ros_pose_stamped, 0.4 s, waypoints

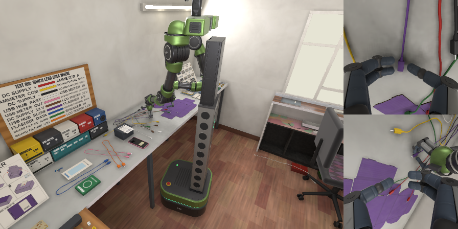R 314 -185 927, 47 7 -88, 84 28 47, 27, tips 0 -22 129, 12 22 131, -12 21 130. L 453 -137 805, -4 3 -100, 55 -84 -4, 23, tips 0 21 129, 12 -19 131, -12 -19 130. Base. Camera -265 1282 1757, 28 -82 -50, -94 -34 2
right_pose: {position: {x: 0.3143, y: -0.1846, z: 0.9266}, orientation: {x: 0.576, y: 0.780, z: 0.174, w: 0.175}}
right_gripper: {position: 0.0266}
right_thumb: {thumb_x: 0.0000, thumb_y: -0.0222, thumb_z: 0.1294}
right_index: {index_x: 0.0115, index_y: 0.0217, index_z: 0.1309}
right_middle: {middle_x: -0.0115, middle_y: 0.0212, middle_z: 0.1304}
left_pose: {position: {x: 0.4532, y: -0.1375, z: 0.8054}, orientation: {x: -0.958, y: -0.285, z: 0.014, w: 0.019}}
left_gripper: {position: 0.0232}
left_thumb: {thumb_x: 0.0000, thumb_y: 0.0210, thumb_z: 0.1291}
left_index: {index_x: 0.0115, index_y: -0.0195, index_z: 0.1307}
left_middle: {middle_x: -0.0115, middle_y: -0.0192, middle_z: 0.1304}
base: {forward: 0.0000, left: 0.0000, turn_left: 0.000}

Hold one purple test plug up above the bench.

right_pose: {position: {x: 0.3138, y: -0.1845, z: 0.9268}, orientation: {x: 0.576, y: 0.780, z: 0.174, w: 0.175}}
right_gripper: {position: 0.0271}
right_index: {index_x: 0.0115, index_y: 0.0218, index_z: 0.1308}
right_middle: {middle_x: -0.0115, middle_y: 0.0213, middle_z: 0.1303}
left_pose: {position: {x: 0.4526, y: -0.1377, z: 0.7943}, orientation: {x: -0.958, y: -0.285, z: 0.013, w: 0.018}}
left_thumb: {thumb_x: 0.0000, thumb_y: 0.0217, thumb_z: 0.1301}
left_index: {index_x: 0.0115, index_y: -0.0195, index_z: 0.1306}
left_middle: {middle_x: -0.0115, middle_y: -0.0192, middle_z: 0.1303}
base: {forward: 0.0001, left: 0.0000, turn_left: 0.000}
